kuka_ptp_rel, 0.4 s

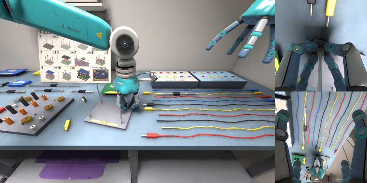R joints 80 72 -74 98 -73 81 75, 467 -302 206, -4 18 -98, -83 54 13, 126, tips 0 -73 123, 72 0 123, 0 72 123, -72 0 123. L joints 81 23 -91 86 -97 70 -48, 427 35 25, 1 0 -100, -62 -79 -1, 21, tips 0 17 123, 17 0 123, 0 -18 123, -17 0 123. Torso joints 505. Base. Head 0 34. Camera 165 0 267, 82 0 -57, 0 -100 0

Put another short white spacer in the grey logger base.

L: PTP_REL {A1 1.77, A2 1.27, A3 1.23, A4 1.94, A5 1.50, A6 1.57, A7 0.51}
L: GRIP(22.0)
